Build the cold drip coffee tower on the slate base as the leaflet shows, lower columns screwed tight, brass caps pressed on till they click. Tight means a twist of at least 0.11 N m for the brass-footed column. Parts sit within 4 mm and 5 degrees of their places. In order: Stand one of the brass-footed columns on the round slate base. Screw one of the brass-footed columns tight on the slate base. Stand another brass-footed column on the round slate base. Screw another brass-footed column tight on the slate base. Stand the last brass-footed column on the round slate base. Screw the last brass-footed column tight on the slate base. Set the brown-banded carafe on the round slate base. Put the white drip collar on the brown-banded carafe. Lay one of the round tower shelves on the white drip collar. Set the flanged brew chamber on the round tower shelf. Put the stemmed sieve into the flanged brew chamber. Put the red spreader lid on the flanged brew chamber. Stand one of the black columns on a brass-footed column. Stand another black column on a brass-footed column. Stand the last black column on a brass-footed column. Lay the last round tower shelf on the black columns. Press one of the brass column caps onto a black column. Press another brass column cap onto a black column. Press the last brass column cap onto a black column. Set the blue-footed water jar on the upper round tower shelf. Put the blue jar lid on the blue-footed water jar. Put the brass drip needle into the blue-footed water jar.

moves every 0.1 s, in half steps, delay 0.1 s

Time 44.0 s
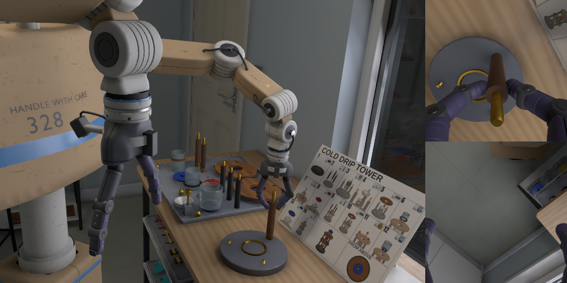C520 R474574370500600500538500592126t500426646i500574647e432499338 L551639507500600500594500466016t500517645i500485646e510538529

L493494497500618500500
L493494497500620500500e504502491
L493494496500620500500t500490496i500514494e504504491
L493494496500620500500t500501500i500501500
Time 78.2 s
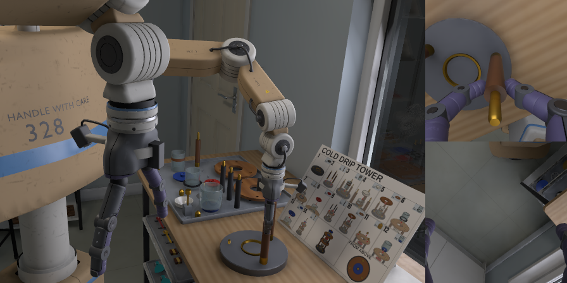C520 R478574361500600500539500592126t500426646i500574647e435499329 L543639476500600501480500402016t500516645i500483646e516535511

L496498501500526500500t500504500i500498500
L496498501500440500500t500505500i500497500
L498498499500392500500
L498496499500382500500
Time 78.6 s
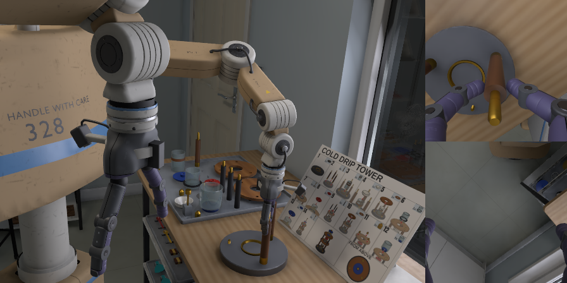C520 R478574361500600500539500592126t500426646i500574647e435499329 L543639476499600500478500403023t500520646i500480646e516537512

L496496501500382500500t500501500i500498500
L496496501501384498500t500501500e500516500
L498498500502380500500t500501500
L498498499500382500500t500501500i500499500
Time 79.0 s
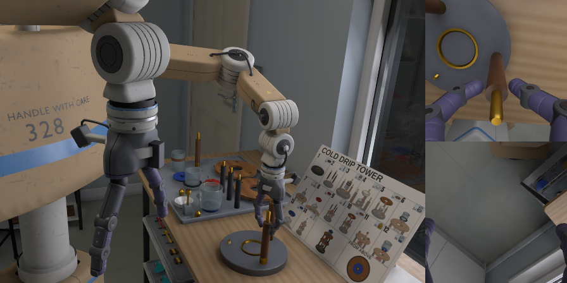C520 R478575361500600500539500592126t500426646i500574647e435499329 L543639476500600500557500418027t500522646i500478646e516541514

L496496499500380500500
L496496501502382500500e499514496
L496496501502382500500
L498496499500384500500
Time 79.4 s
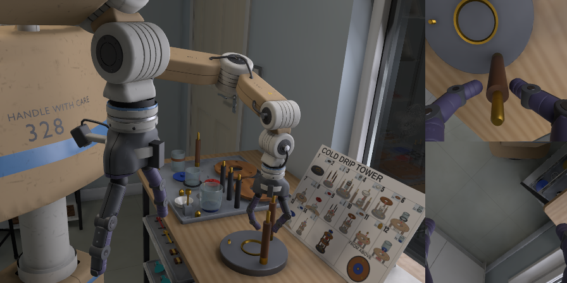C520 R478574361500600500539500592126t500426646i500574647e435499329 L543639476499600500599501488028t500522646i500478646e515544515

L496498501500384500500
L498498500500382500500
L496498499502382500500e499506494
L496496499502382500500e502494491
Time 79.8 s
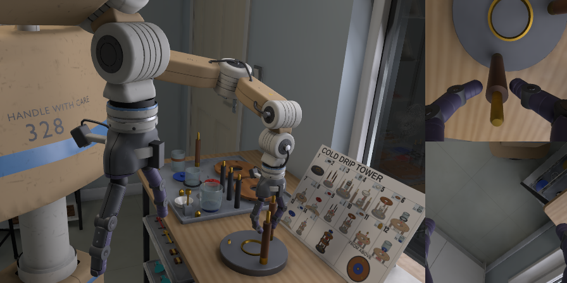C520 R478574361500600500539500592126t500426646i500574647e435499329 L543639476499600500575501566028t500523646i500478646e514548516

L498496499500384500500
L498496499500384500500e499500496
L496498501500384500500
L496496501502384500500e501498494
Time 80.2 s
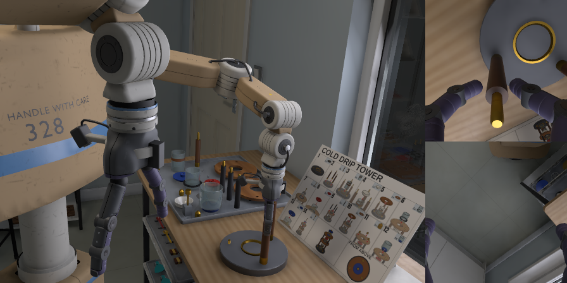C520 R478574361500600500539500592126t500426646i500574647e435499329 L543639476499600500502500600028t500523646i500478646e514548516

L496498501502384500500
L498494499500382498500e504492493
L496498499500380500500
L498496500500382500500t500496500i500505500e503496493
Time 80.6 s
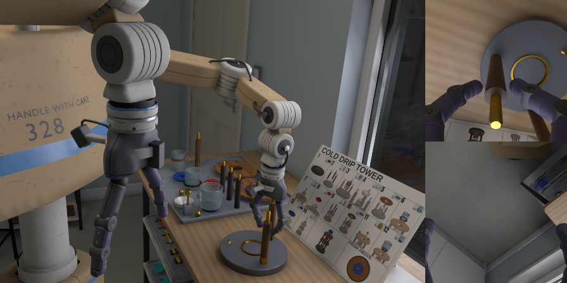C520 R478575361500600500539500592126t500426646i500574647e435499329 L543639476500600500428500569028t500523646i500478646e514548516

L496498499500382500500
L496496499500392498500t500496500i500505500
L496496501500430500500t500496500i500504500
Lt500495499i500509497
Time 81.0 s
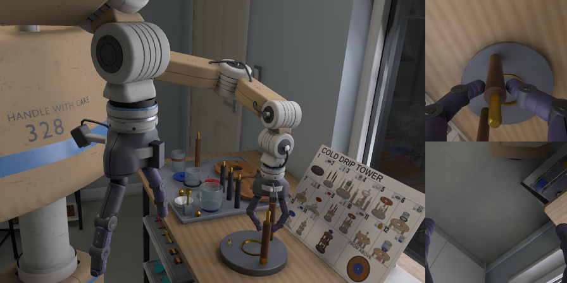C520 R478574361500600500539500592126t500426646i500574647e435499329 L543639476500600500400500497021t500518646i500481647e514549516

Lt500487494i500522490
Lt500483492i500527486
L496496499500508500500t500485493i500525488
L496496499500546498500t500483492i500528486
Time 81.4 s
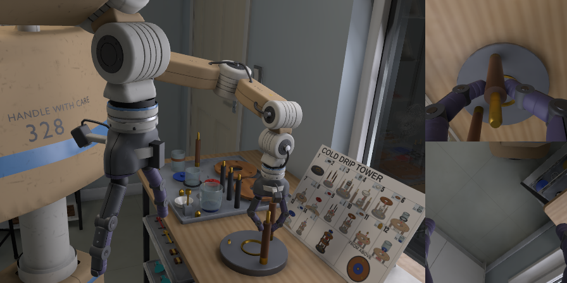C520 R478574361500600500539500592126t500426646i500574647e435499329 L543639476499600500400499492015t500516645i500484646e514549516

L496496499500588498500t500482492i500530486e504482493
L496496499500612500500i500530485
L498496499500618500500
L498496499500620500500
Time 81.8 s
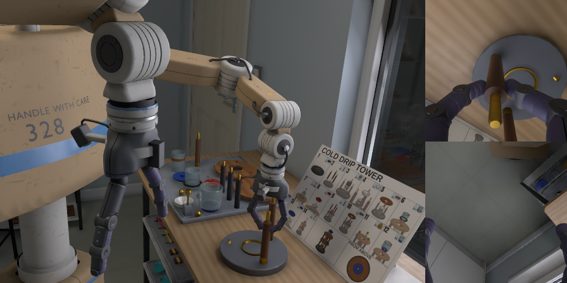C520 R478574361500600500539500592126t500426646i500574647e435499329 L543639476500600500420500560015t500516645i500484646e515546516

L496496499500618500500i500528486
L496496499500616500500e507480484
L498496499500616500500t500483492i500527487
L496496499500618500500
